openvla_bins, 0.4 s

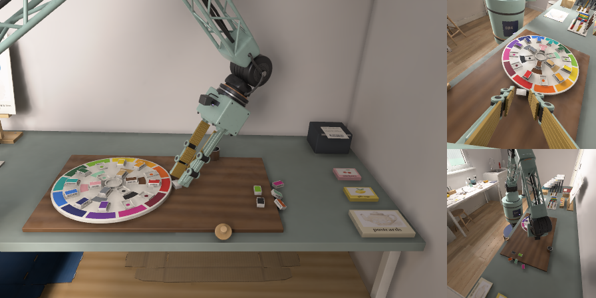R -111 66 1014, -54 83 10, -49 -41 77, 42. Base. Camera 566, 5 -89 -45

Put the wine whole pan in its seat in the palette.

126 132 129 128 128 128 61 128 128 128
